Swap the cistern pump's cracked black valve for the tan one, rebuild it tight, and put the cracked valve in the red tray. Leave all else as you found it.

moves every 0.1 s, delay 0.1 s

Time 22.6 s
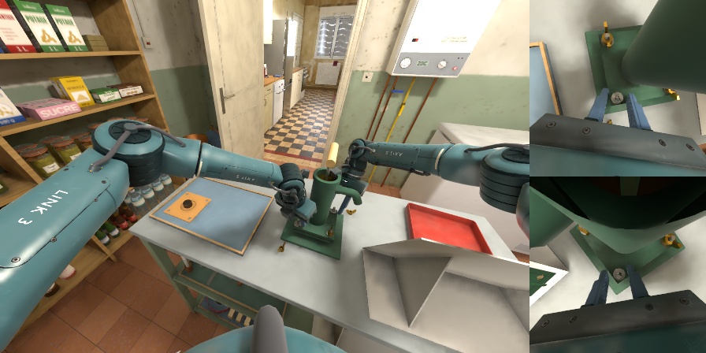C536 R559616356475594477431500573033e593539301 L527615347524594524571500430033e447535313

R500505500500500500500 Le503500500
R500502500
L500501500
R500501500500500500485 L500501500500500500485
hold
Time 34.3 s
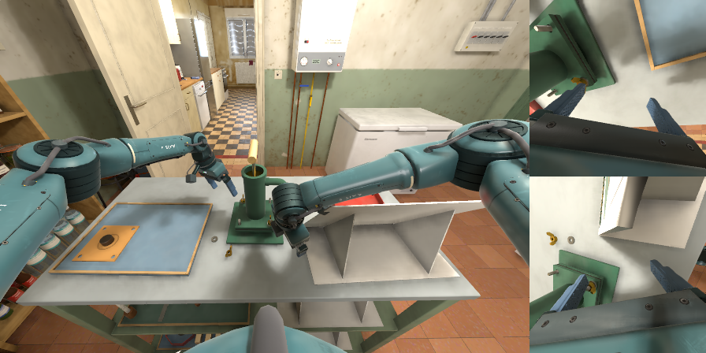C536 R518614331512594532541524412110e579532306 L461612382529596506422519560110e419542310

hold
hold
Re494488500
Re486473499
Re481463497
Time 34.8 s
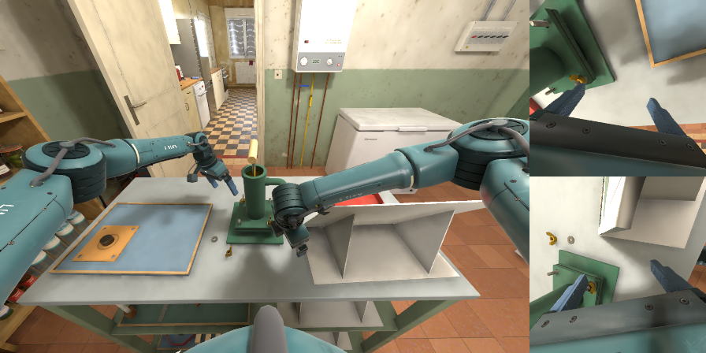C536 R518615331512594532541524412110e578531306 L461612382528596507422519560110e420542310

R499499500e476462495
Re473465494
R500499501e472467492
Re469469490
Re470473489
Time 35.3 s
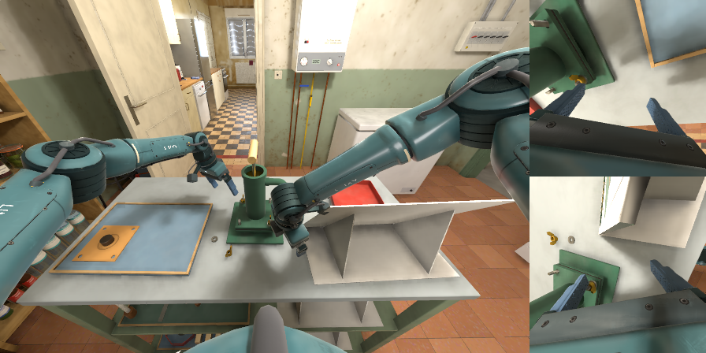C536 R518614331513594531541524412110e565512303 L461612382528596507422519560110e420542310

R500499500
Re493494497
hold
R500500500501500500500
hold
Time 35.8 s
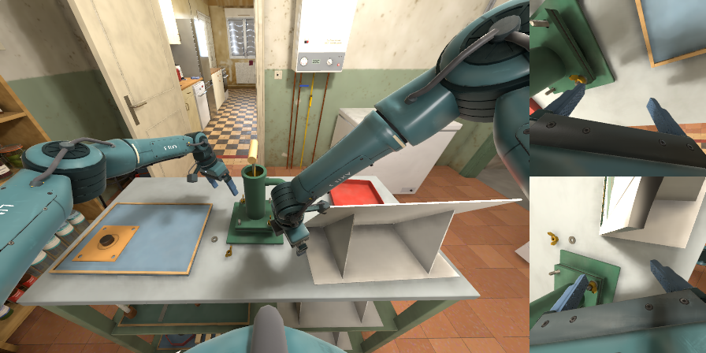C536 R518614331513594531541524412110e557504300 L461612382528596507422519560110e420542310

R499502501500500500500 L501502499
R496508506e505514507 L502506495
R495513507e508523511 L503511493
R497516504e509524511 L502514496
R498514503e509521509 L502513497
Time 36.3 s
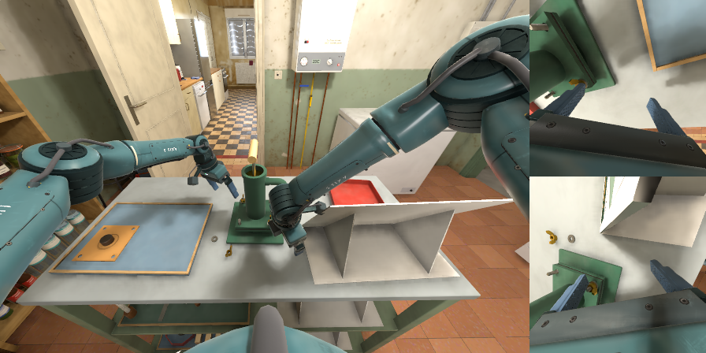C536 R516617333513594532541524412110e558509303 L461615381528596507422519560110e419542310

R496508507e509521508 L503507493
R493502510e507517506 L506501489
R489500509e502513504 L510499490
R487500504e497510503 L512500494
R486500500500499500500e496509503 L514500498
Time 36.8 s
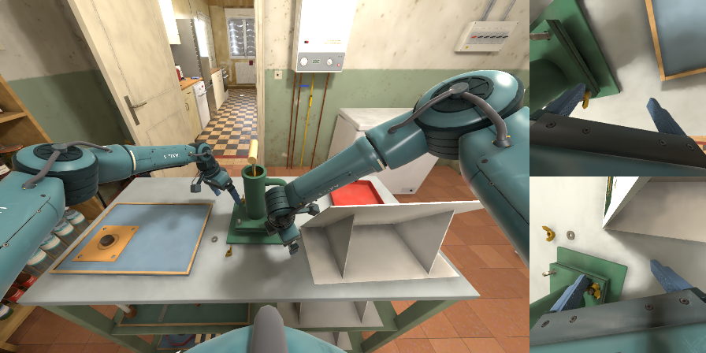C536 R513621336513594532541524412109e562519307 L464618377528596507422518560109e417542309

R483500498e494508503 L518501502
R481500494 L519501506
R484501490 L514501510
R489501485 L510500513
R497500483 L506500515
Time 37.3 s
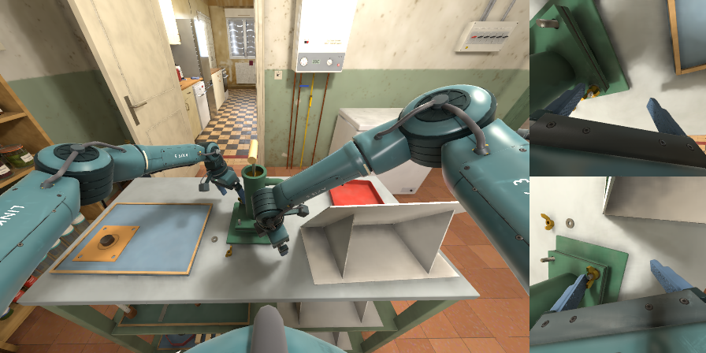C536 R506621334512594532541524412110e558523308 L470618379528596507423519560110e423544311

R505500483 L500501516
R512500486 L494501515
R516500494 L488500511
R518500502 L484500507
R517500507 L482501501
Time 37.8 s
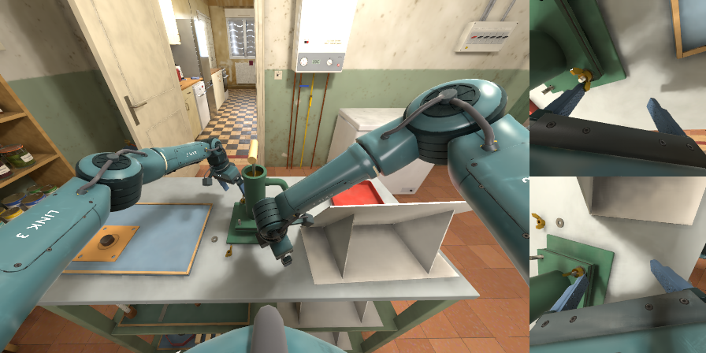C536 R509621327512594532542524413110e560521307 L470618386529595506423519560110e432549313

R516500510e518504499 L484501494
R512499514e518509500 L488500490
R506499517e510509501 L490500488
R497499518 L492499485
R490500516 L497499483
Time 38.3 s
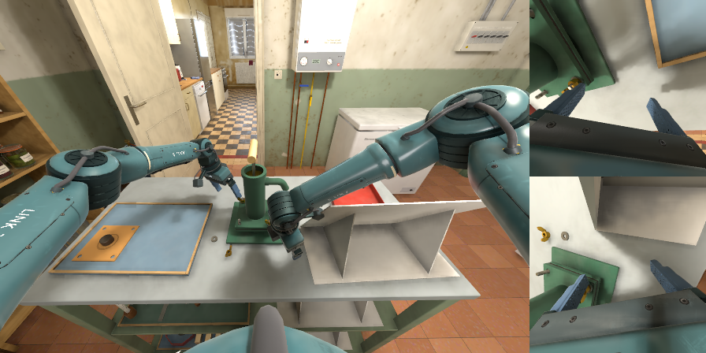C536 R515621333512594532542524413109e568523307 L463618383528596508422518560109e423546311

R484500508 L505499485
R482500501 L511500487
R482500496 L515500492
R483500491 L517500497
R485500486 L517500504
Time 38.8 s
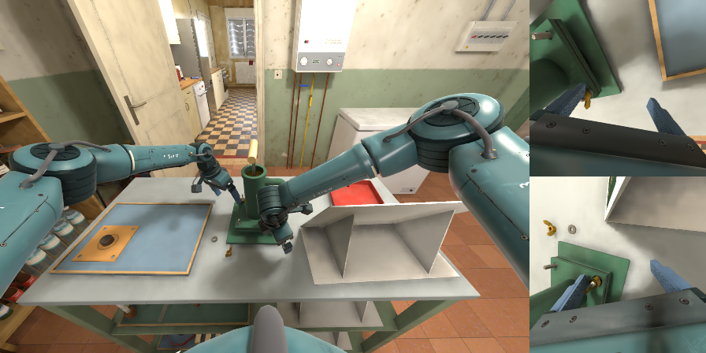C536 R509621336513594532541524412110e562525308 L465618377528596508422518559109e417542309

R493501484 L514500509
R502501482 L511499512
R509500484 L508500514
R515500490 L503500516
R518500498 L498500516
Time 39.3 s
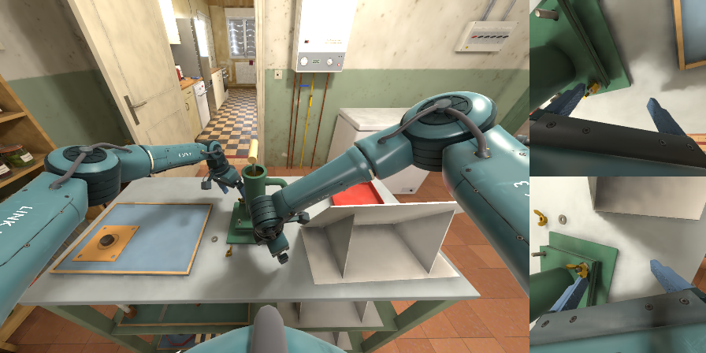C536 R507621328512594532542524412110e561524308 L472618381528596507422519560110e426545312

R518500505 L492501514
R517500509 L486501510
R514500514 L483501505
R507500516e504498499 L482501499
R500499518 L485501493
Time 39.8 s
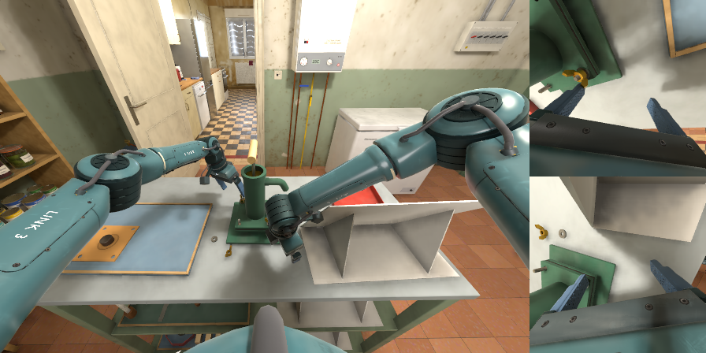C536 R515621330512594532542524413110e568524307 L467618386529595507422519560110e431549312

R493499517 L488500489
R486499511 L490500486
R482500504 L494499485e480488496
R481500498 L501499484e485488497
R483500493 L508499486
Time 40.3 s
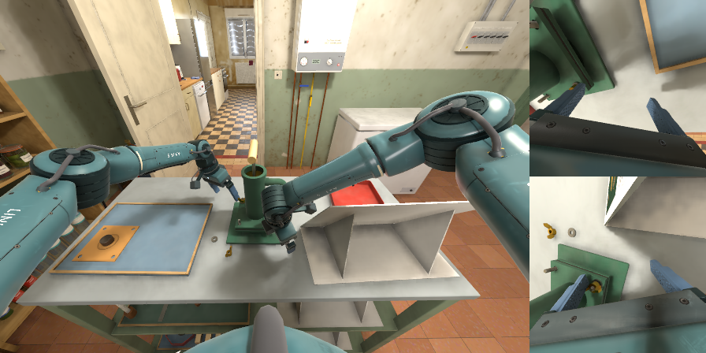C536 R511620337513594532541524412109e564525308 L462618381528596508422518560109e419544310

R483500488 L513500489
R488501484 L515500493
R498500482 L517500499
R504500484 L515499504
R504500490 L509500504
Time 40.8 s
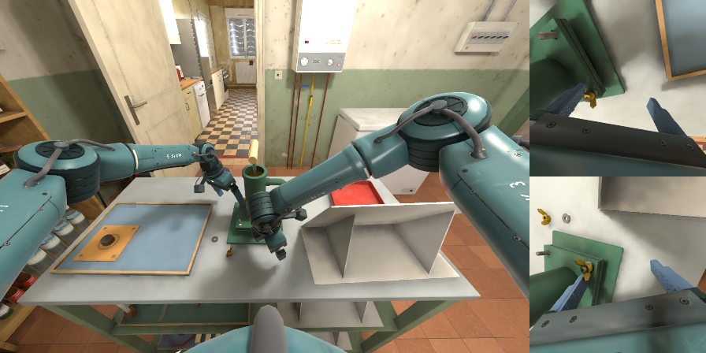C536 R506620331512594532541525412110e560525308 L468618377528596507422518560109e419542310

hold
hold
hold
hold
R508500499 L504500506
R515500498 L507500511
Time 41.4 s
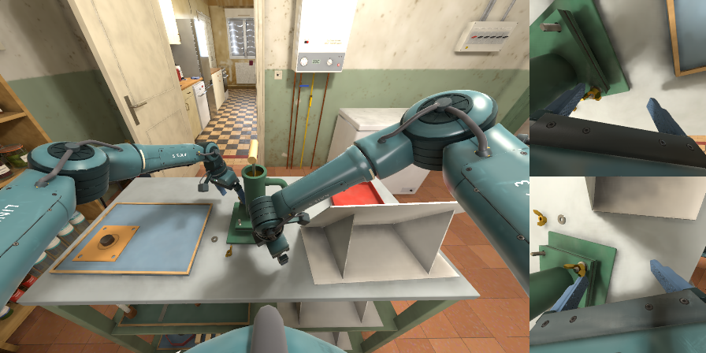C536 R506620328512594532542524412110e560524308 L470618377528596507422519560110e421542311

R519501500 L507500515
R518501505 L505500516
R516500509 L497501515
R514500513 L490501514
R506500517 L485501509
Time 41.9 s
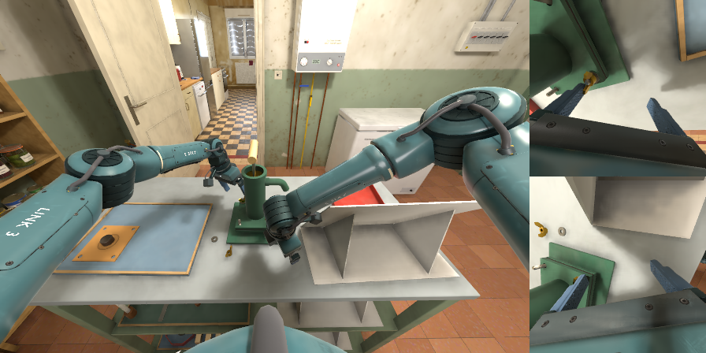C536 R514621329512594532542524413110e567523307 L472618384529596507422519560110e430547312

R498500518e496499500 L482501504
R489500515e488502502 L482501498
R483499509e485504503 L485500492
R482499503 L489499489
R483500496 L491500486
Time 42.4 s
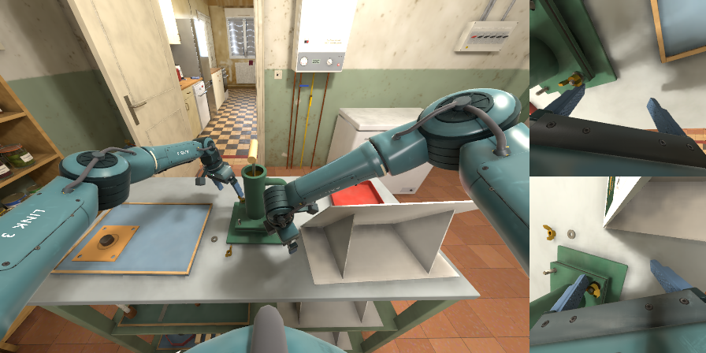C536 R512620336513594532542524412110e565524308 L464618385529596507422519560110e426547312

R485500491 L495500484
R487500488 L501499484
R493500485 L508499485
R501500483 L513499488
R509500485 L516500494
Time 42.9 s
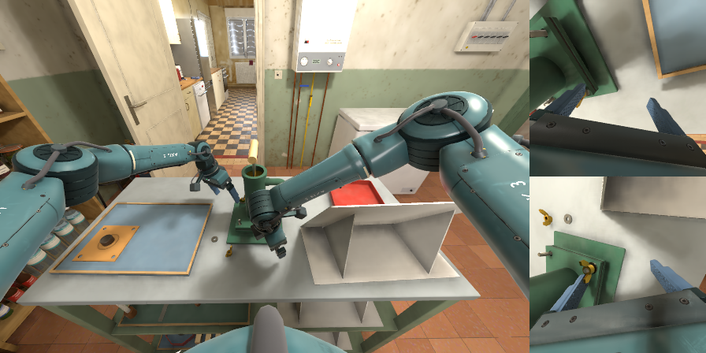C536 R505620332513594532542524412110e559525308 L463618378528596508422518559109e417542309

R513500489 L517500500
R508498495 L509497502
R499495499 L500493499
R495489499 L496487497499498500500
R496484500500498499492 L497483499498495501490
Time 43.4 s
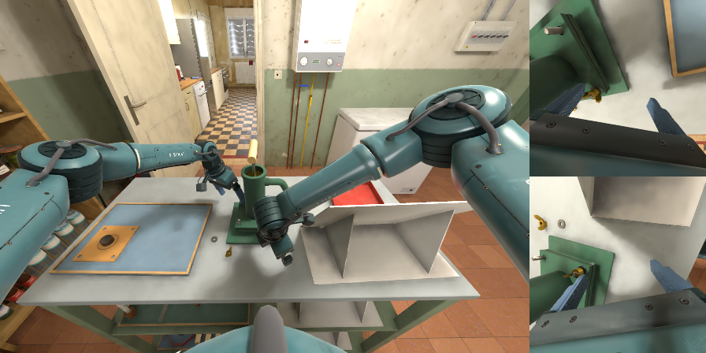C536 R508619327512594532542525412110e562523307 L468616376528596507422519560110e418541310

R499485502499491498500 L499486504495486503500
R502490505498482497484 L499492508492476505480
R505494507498476496500e511491496 L499496511490471506500
R507495508498473496487e513491495 L500498511490469506487
R507496507498471495500 L500499510490468506500
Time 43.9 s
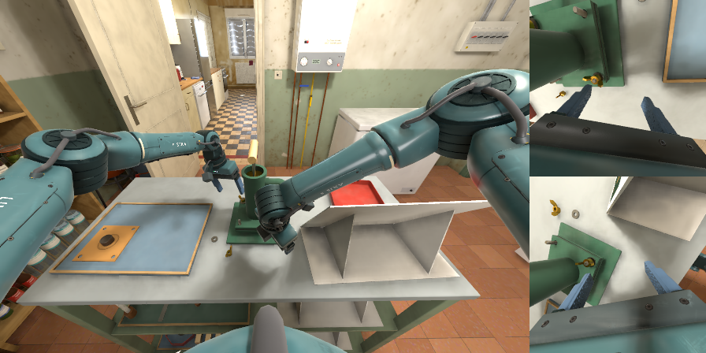C536 R508613329509594533562521424091e565518306 L467610379521598505406518530088e424538311

R507496507498470495487 L500498510490468506489
R504497509499470495500 L503498505489468504500
R501497512500471495487 L507499498488469502488
R495497515501471495500 L511499492488468500500
R490498517501471495487 L514499486489468498487
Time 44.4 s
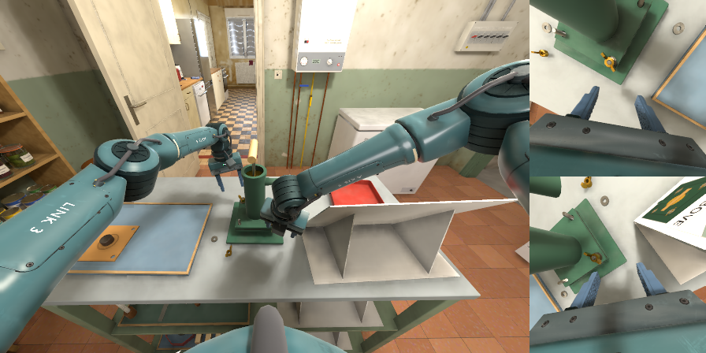C536 R511611333499595533594512468061e572516304 L469609382513599494406511468059e443544313

R488499518502471495500e495502502 L514498484489468496500
R487498518502470495487e494501502 L514497484489468496488
R488498517502471495500e497501501 L515498485489468496500e482488499
R490499516502473495500 L515498485490470496500
R493500510502483497500 L509499491493481498500
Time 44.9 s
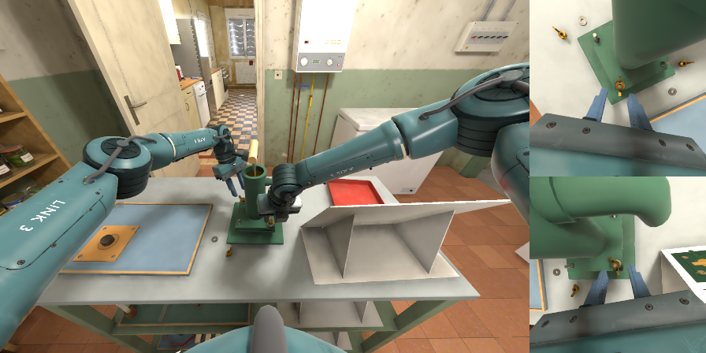C536 R505610343490594532598503522036e570517305 L477608374526595486441504419036e437541313

R497499504501493499500
hold
L500500499
hold
hold
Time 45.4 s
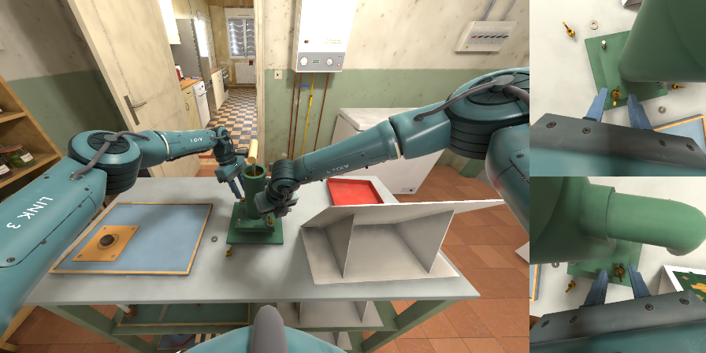C536 R503610346487594532593500537036e570518305 L479608372530594484456499410036e434539313

R501506499500498500500 L500506501
R501512499500497500500 L499512502500501500500
R500514499 L500514501
R500511500500499500500 L500511500
R500509500500499500500 L500509500
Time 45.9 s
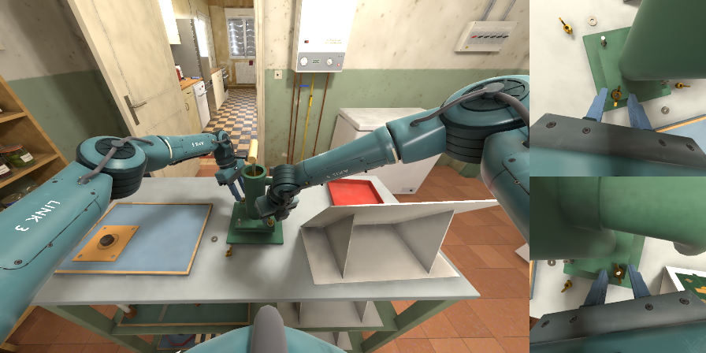C536 R504614345487594531592500540036e570520306 L479612372530594484455499411036e436542313

R500508500e503509502 L500508500
R500505500e503509502 L500505500
hold
R500500499
R500500499500500500495 L500500500500500500495
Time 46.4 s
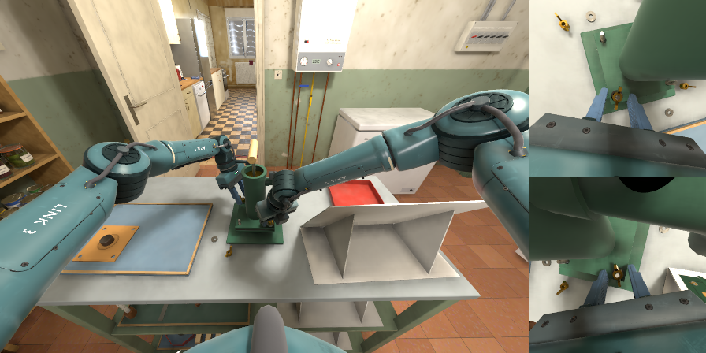C536 R504617345486594531592500540036e570524307 L479615372530594484455499411036e436544313

hold
hold
hold
R500500500500500500478 L500500500500500500478
hold
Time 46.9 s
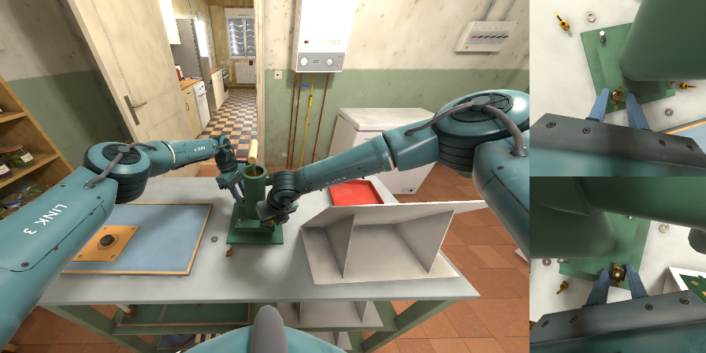C536 R504617345486594531592500540031e570524307 L479615372530594484455499411031e437544313

hold
hold
R500499500 L500499500
R500494500 L500495500
R500489500 L500489500
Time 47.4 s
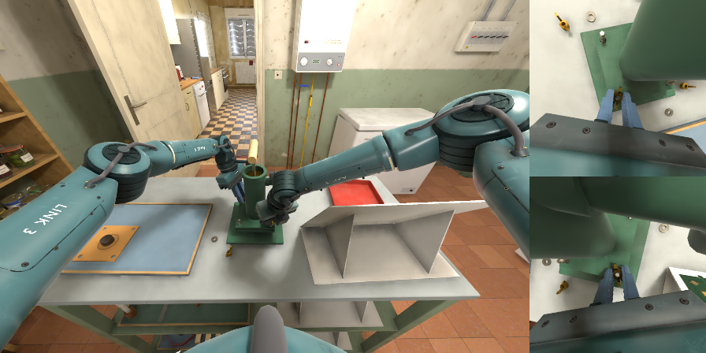C536 R504617345486594531592500540016e570524307 L479615372530594484455499411016e437544313

R500486498 L500486500
R499485493 L497486498
R499490478500501500500 L487489490
R498496463 L476493482
R497501455500501500500 L469499477500500499500
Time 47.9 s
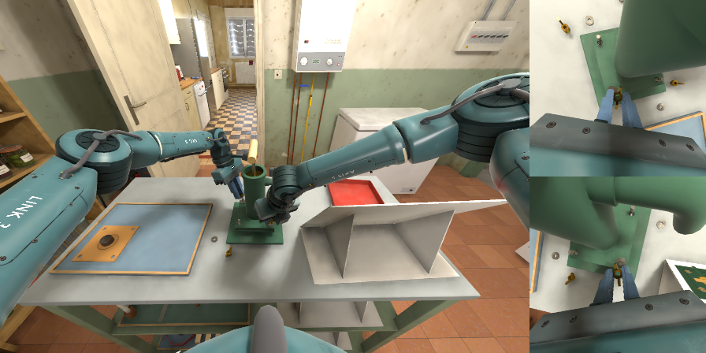C536 R503610338486594532592500540016e572519305 L475609369530594484455499411016e431538312

R498505453499501500500e494492498 L467505475
R498513457499501500500e492501502 L471515478
R499521462499501499500e489511506 L475524482500500500500
R499531469e486521509 L482532486e481516493
R499536478500501500500e487527510 L487533490500499500500e489520495
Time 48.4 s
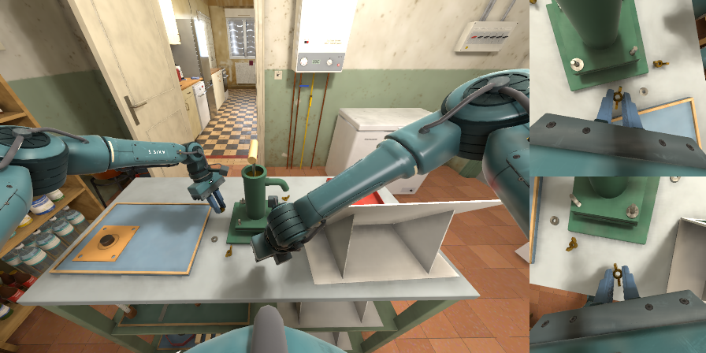C536 R502617316487594531593500538016e569518305 L460617358531594485455500411016e411534307

R499532487 L493529495
R500524494 L497521498
R501513498 L500511500
R501504500
L500500500
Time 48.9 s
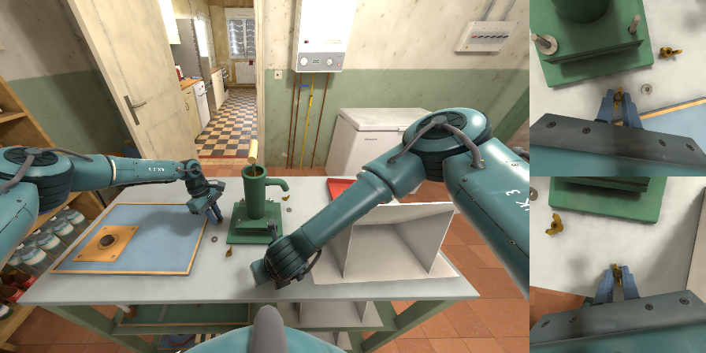C536 R502630311487594532593500537016e565530309 L457628356531594485456500410016e408542306

hold
L500501500
R500504500 L500504500
R500508500 L500508500
R500508500 L500508500
R500505500500500500520 L500505500500500500520
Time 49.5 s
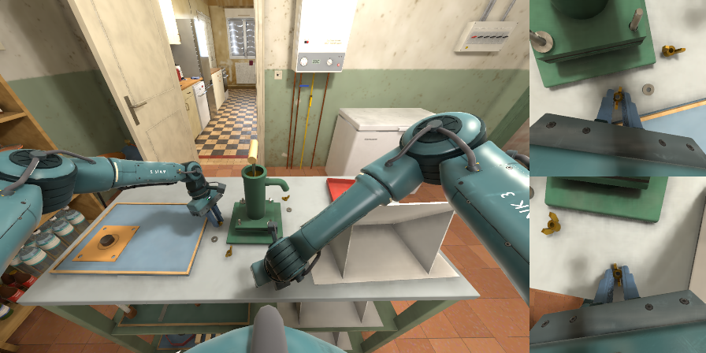C536 R502632311487594532593500537016e565531309 L457630356531594484456500410016e409543306

hold
R500502500
hold
hold
hold
R498500500 L500498501
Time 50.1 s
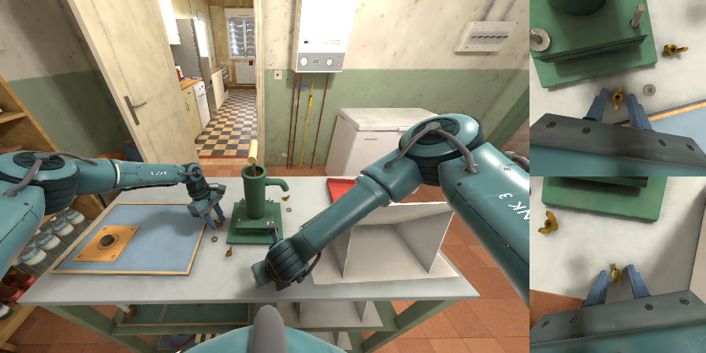C536 R502632311487594532593500537035e565532309 L457631356531594485456500410036e409544306

R498489502 L501488501
R500475506 L502477503
R503468515 L508470507
R505469525 L515469512
R505471534 L521470517
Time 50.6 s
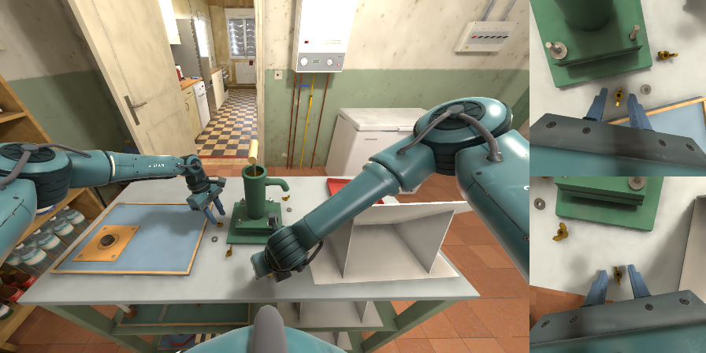C536 R503624314487594532593500537036e567525308 L459623358531594485456500410036e409540306

R503475538500500500497 L523472519500500500497
R500478541 L526475519
R498483542 L528481520
R498494543 L529496519
R499505540 L527509517
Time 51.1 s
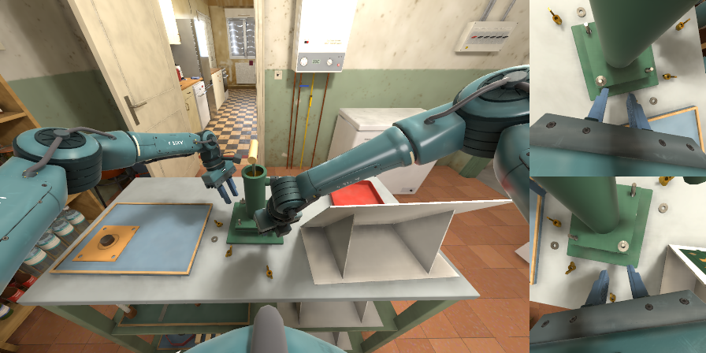C536 R504611335488594532593500537033e572517305 L472608367531594485456500410033e423537311

R500506525 L518510510
R500502509
hold
hold
hold
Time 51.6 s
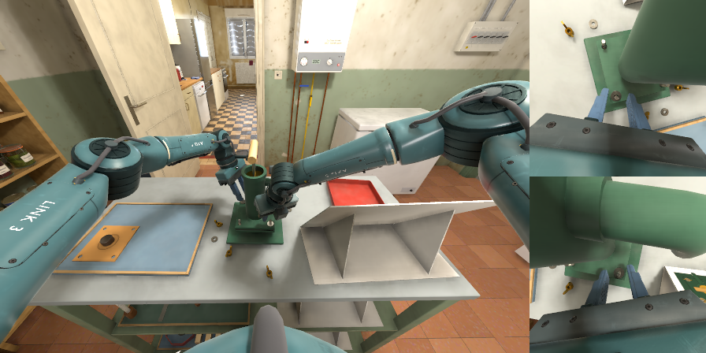C536 R503612346488594532593500537033e570521306 L480610372531594485456500410033e434542313

hold
R500506500 L500507500
R500512500 L500513501
R501514500 L500514501
R501511501 L500510501
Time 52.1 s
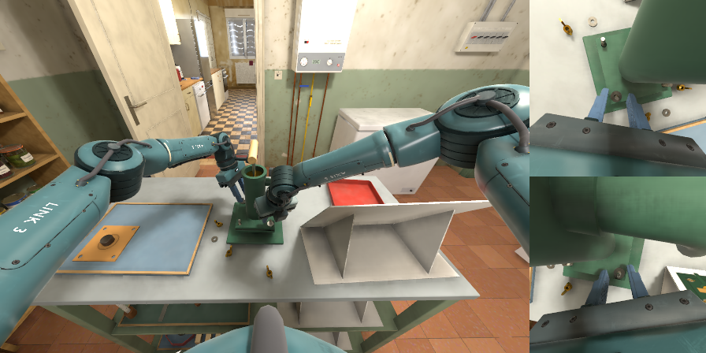C536 R503615346488594532593500537033e570523307 L479613372531594485456500410033e435544313

R500509500 L500509499
R500508500 L500508500
R500505500 L500506500
hold
hold
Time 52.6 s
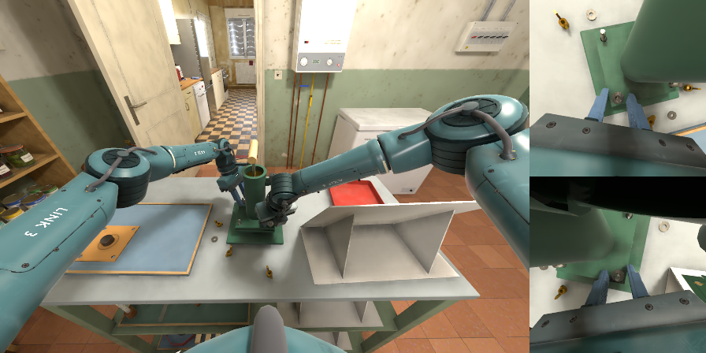C536 R504619346488594532593500537033e569526307 L479618372531594485456500410033e436547313

R500502500500500500495 L500501500500500500495
hold
hold
hold
R501502500500501500485 L500501500500500500485
